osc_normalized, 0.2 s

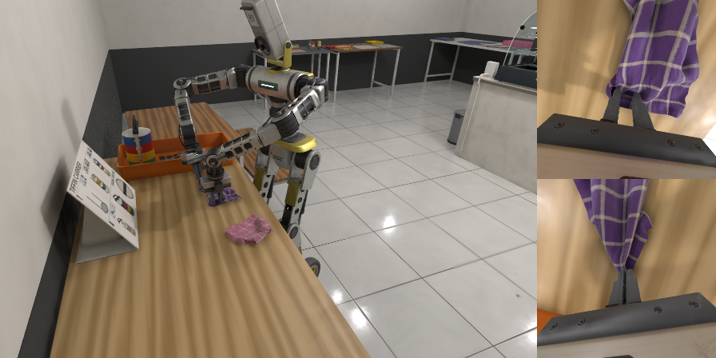R 438 -126 28, 3 25 -97, 100 0 3, 2. L 506 81 16, -4 -11 -99, -94 33 0, 20. Base. Camera 1225 1047 760, -64 -60 -48, -68 73 0

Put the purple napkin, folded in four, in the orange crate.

[0.000, 0.000, 0.000, 0.000, 0.000, 0.000, 0.93, 0.027, 0.044, 0.000, 0.000, 0.000, 0.000, 0.58, 0.000, 0.000, 0.000]
